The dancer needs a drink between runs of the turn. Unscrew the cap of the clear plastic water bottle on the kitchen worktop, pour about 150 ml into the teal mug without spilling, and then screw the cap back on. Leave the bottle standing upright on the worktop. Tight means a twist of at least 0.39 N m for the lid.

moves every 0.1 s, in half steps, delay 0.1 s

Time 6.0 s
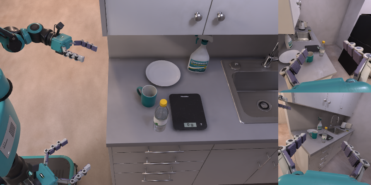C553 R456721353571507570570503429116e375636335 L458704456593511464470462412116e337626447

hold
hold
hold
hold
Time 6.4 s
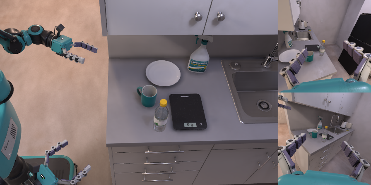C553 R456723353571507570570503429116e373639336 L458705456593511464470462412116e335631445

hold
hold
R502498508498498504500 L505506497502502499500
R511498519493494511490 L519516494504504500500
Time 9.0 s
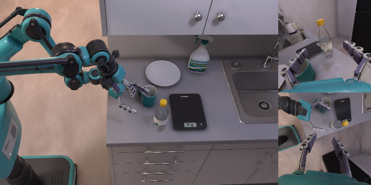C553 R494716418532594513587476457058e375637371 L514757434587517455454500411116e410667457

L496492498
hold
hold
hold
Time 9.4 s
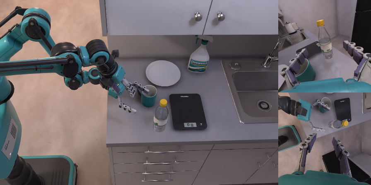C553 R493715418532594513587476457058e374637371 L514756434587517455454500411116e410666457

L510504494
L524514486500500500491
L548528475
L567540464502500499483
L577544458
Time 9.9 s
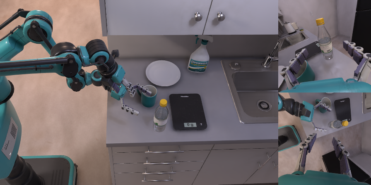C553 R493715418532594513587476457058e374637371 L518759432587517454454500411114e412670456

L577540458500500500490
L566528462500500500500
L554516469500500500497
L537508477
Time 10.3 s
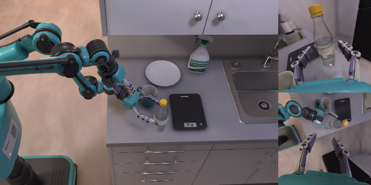C553 R494715418532594513587476457058e374637371 L532767425587517454453500411089e419680452

L526502485500500500465
L514500492
hold
hold
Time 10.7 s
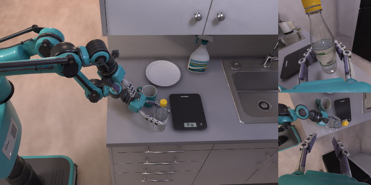C553 R493715418532594513587476457058e374637371 L538768422587517454453500412061e420683450

hold
hold
hold
L499498498500500500490
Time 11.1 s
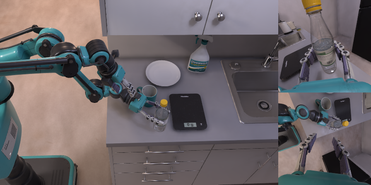C553 R493715418532594513587476457058e374637371 L538768422587517454453500412058e420684450

hold
L499496498
L496492498
L486482496500506500500
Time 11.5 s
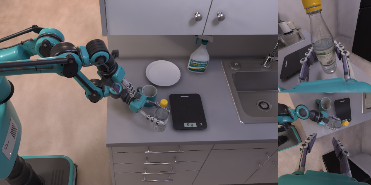C553 R493715418532594513587476457058e374637371 L538768422587517454453500412057e420684450

L470472496500512500500
L440468495500526500500
R496496500498500501500 L413468492500540500500
R504504502497500506500 L391478491499552498500
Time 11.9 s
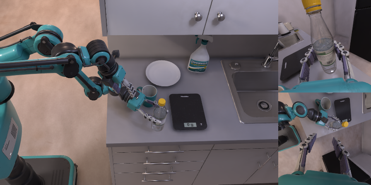C553 R494715418532594513587476457058e374637371 L534766421584518448447500415057e418680451

R516514507494500513500 L382492491499556498500
R533528513491500524500 L392508492499552498500
R546538515487500533500 L409516494500544500500
R547542517485500538500 L440520495500530500500
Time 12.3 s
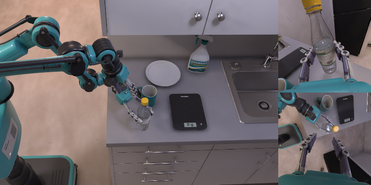C553 R496718419525596510589481458058e381641374 L514764420564517425424500435057e416677459

R540540514486500536500 L466520496500518500500
R526530508490500527500 L485512497
R511516503493500516500 L494504497
hold
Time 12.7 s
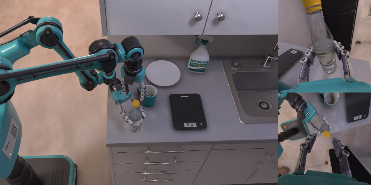C553 R504725422503600501591498459058e401657382 L507768420553517417416500446057e417680462

R496498498
hold
R499498498
hold
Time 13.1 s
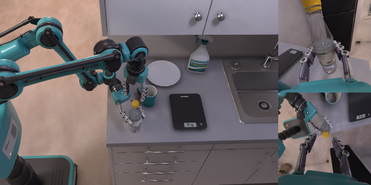C553 R505726422500600500591500459058e404660383 L506768419553517417416500446057e418681462

R499498498
R498504497
R500514496
R500528496
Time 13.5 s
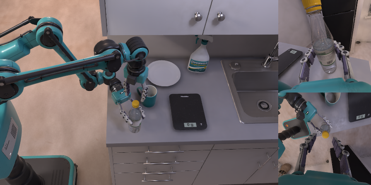C553 R505727422500600500591500459058e404660383 L507768419553517417416500446057e418681462

R502540496502502499489
R502540496
R500536496
R498524497
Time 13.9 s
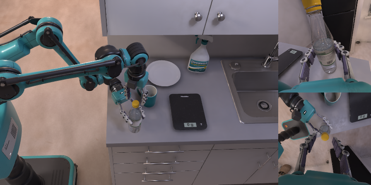C553 R505733422501600500591499458055e405660383 L507768419553517417416500446057e418681462

R498514497501500502460
R498504497501500502460
R498500497500500500464
hold
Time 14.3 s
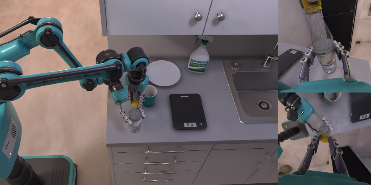C553 R506737422500600500591500458030e405661383 L506768419553517417416500446057e418681462

hold
hold
hold
hold
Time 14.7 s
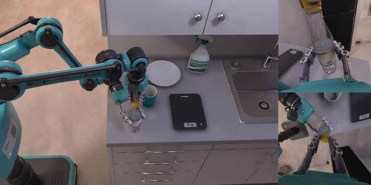C553 R506737422501600500591499458030e405661383 L506768419553517417416500446057e418681462

R497500499501498502500
R497500499500486500500
R497498499500470500500
R496498498500444500500
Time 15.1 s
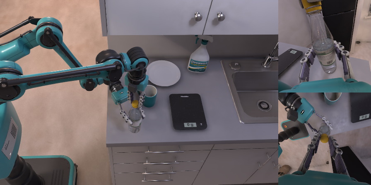C553 R506737422501600500591500459030e405661383 L506768420553517417416500446057e418681462

R496498498500420500500
R496498498500392500500
R497498499498372501500
R499498498498362501500
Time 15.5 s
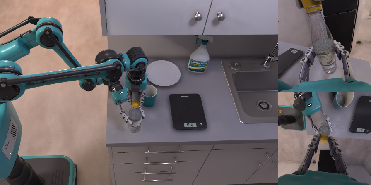C553 R505737422501600501600499500030e405661383 L507768419554517418416500445057e418680462

R499498498500360500500
R498498497500360500500
R498498497499360498500
R499498498499360498500
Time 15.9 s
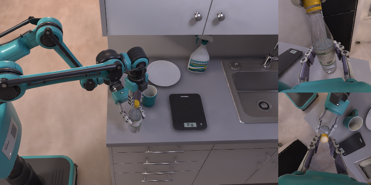C553 R505737422500600501566500575030e405661383 L507768420553517417416499446057e418681462

R500498500499360498500
R500498500499358498500
R500498500501358497500
R500498500501360497500
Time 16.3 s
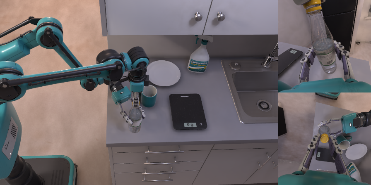C553 R505737421499600500486500599030e406662383 L507768420553517417416499446057e418681462

R500498500501360497500
R501498502502360496500
R499498503502358496500
R499498503502360496500
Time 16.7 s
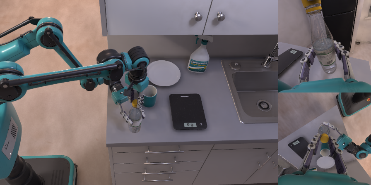C553 R505737421499600499416499554030e406662383 L507768420553516417416499446057e418681462

R499498503502360496500
R498498504503360498500
R498498504503358498500
R498498504503358498500
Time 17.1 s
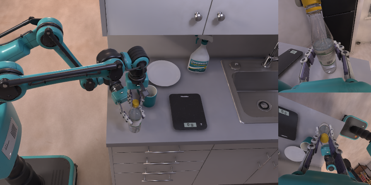C553 R506736421499600499404499472030e406662383 L506768420553516417416500446057e418681462

R498498504504358500500
R497498502504360500500
R497498502504368500500
R495494503503408501500
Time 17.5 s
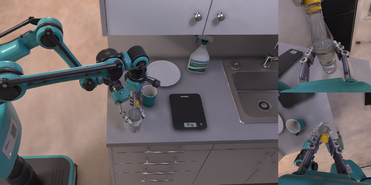C553 R506736421500600499459499409030e406661383 L506768420553516417416500446057e418681462

R496490500501452502500
R496488500
hold
hold
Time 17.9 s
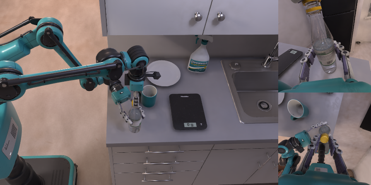C553 R506736421500600500499500400030e405661383 L506768420553517417416500446057e418681462

hold
R496488500502500499500
R496478500
R498462501505500493500 L498494497
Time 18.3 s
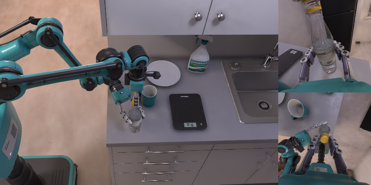C553 R506735421500600500499500400030e405661383 L506768420553517417416500446057e418681462

R500450500506500483500 L496490500
R502440499511500471500 L488480511
R499436498515500462500 L477470529499498498500
R497440499514500460500 L463462553500494500500
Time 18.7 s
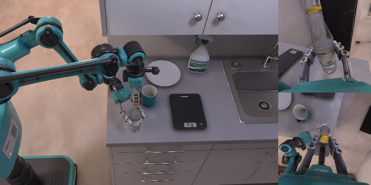C553 R506728422509600503499504400030e400655381 L506768420553517417416500446057e417680463

R496452498512500465500 L452460578500492500500
R497468499509500476500 L445462598500490500500
R499482498505500485500 L446466611501490497500
L453468619502488496500
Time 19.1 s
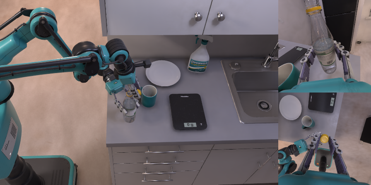C553 R506719422530595511501512401030e388645376 L499761433556518419418500443057e412673469

L464472622507486496500
R496496498 L480476619516486491500
L497478612524486486500
L515484600537486479500
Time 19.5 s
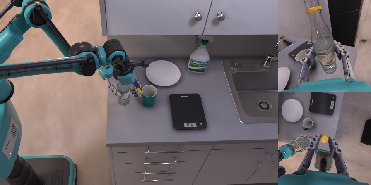C553 R506719422532594512501512401030e386644376 L492757454563519425423504436057e404667479

L533488590544486477500
L548494581551488473500
L563498575554488474500
L578500568557486475500
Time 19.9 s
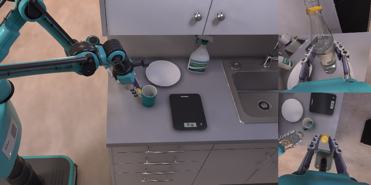C553 R506719422532594512501512401030e386644376 L497756471572527436430531435057e399663482

L590502561555486476500
L602506555556486477500
L613510549554488478500
L611512541551488480500
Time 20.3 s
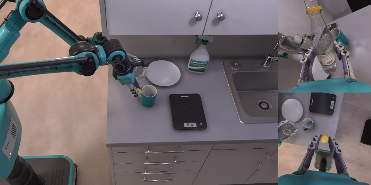C553 R506719422532594512501512401030e386644376 L512757483580535452442561446057e400664481

L601510532544490484500
L576506521534492487500
L553502512523494492500
L527500503513496495500
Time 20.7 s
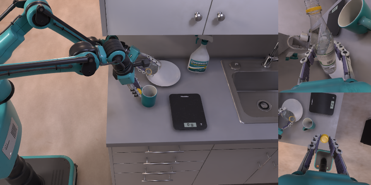C553 R506719422532594512501512401030e386644376 L531760490586538467451579462057e406671479

hold
hold
hold
hold
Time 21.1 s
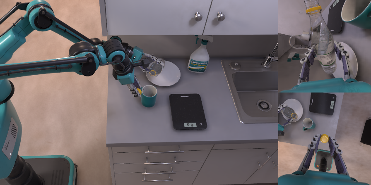C553 R506719422532594512501512401030e386644376 L535761491588538470453581466057e408672478

L499494498502500499500
L499500498508500498500
L499510498519500494500
L496520498529500490500
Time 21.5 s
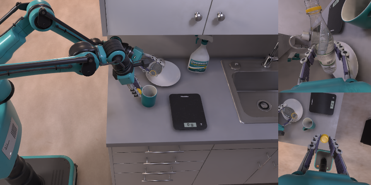C553 R506719422532594512501512401030e386644376 L535761491588538471454582467057e408672478

L496524498534500490500
L495520496534500490500
L497512495534500490500
L497500495532500491500
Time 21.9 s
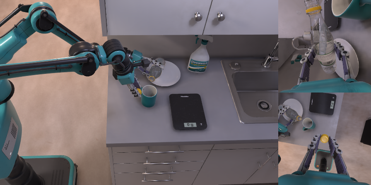C553 R506719422532594512501512401030e386644376 L535766491590537477459589482057e410674477

L498488497526500492500
L497480499521500493500
L497476499519500494500
L497478499516500496500
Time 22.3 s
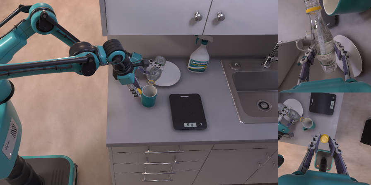C553 R506719422532594512501512401030e386644376 L535766491592536483463593498057e410673475

L496484498510500497500
L496488498507500496500
L498490497
L498490497505500497500
